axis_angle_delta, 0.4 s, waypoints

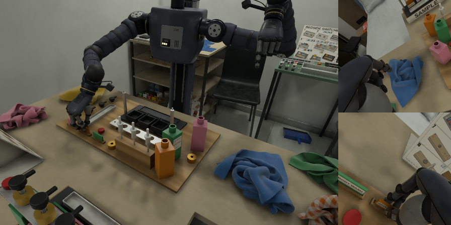R 698 -139 844, 0 0 -100, 98 -19 0, 0, tips 15 37 125, 26 51 126, 6 52 125, -10 43 56, -22 42 51. L 413 450 1129, 0 0 -100, -100 0 0, 72, tips 15 12 123, 15 -105 124, 6 -44 74, -10 -40 67, -21 -38 60. Base. Camera 1227 436 1357, -80 -31 -52, -38 92 3

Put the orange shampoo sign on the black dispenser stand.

right position: -0.3 0.3 1.3; rotation: -0.03 0.38 0.93 0.2; thumb: 0.2 1.9 -0.7; index: -0.6 -1.3 -0.6; middle: -0.1 -0.6 -0.3; ring: 0.0 -0.1 0.0; little: 0.1 -0.1 0.1
left position: 0.0 0.0 0.0; gripper: 7.2; thumb: 0.0 0.0 0.0; index: 0.0 0.0 0.1; middle: 0.0 0.0 0.0; ring: 0.0 0.0 0.0; little: 0.0 0.0 0.0
base: 0.0 0.0 0.0
